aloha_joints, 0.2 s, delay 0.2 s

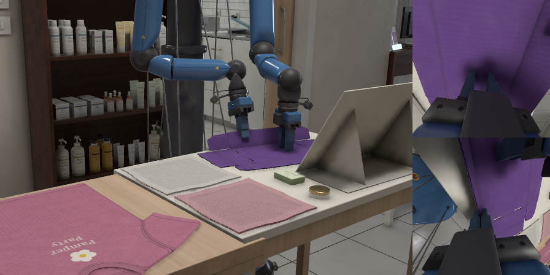R joints -51 -15 105 -19 -80 -28, 324 -28 820, 36 -7 -93, 92 -14 37, 6. L joints -23 5 83 0 -88 -79, 434 66 795, 1 0 -100, -98 21 -1, 29. Torso joints 760. Base. Camera 1690 -1088 1272, -80 53 -26, 55 84 2
[-0.399, 0.086, 1.450, -0.002, -1.531, -1.382, 0.31, -0.892, -0.255, 1.828, -0.336, -1.401, -0.494, 0.07, 0.760, 0.000, 0.000, 0.000]

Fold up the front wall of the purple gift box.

[-0.397, 0.084, 1.427, 0.000, -1.511, -1.383, 0.32, -0.683, -0.148, 1.777, -0.064, -1.573, -0.718, 0.00, 0.759, 0.000, 0.000, 0.000]
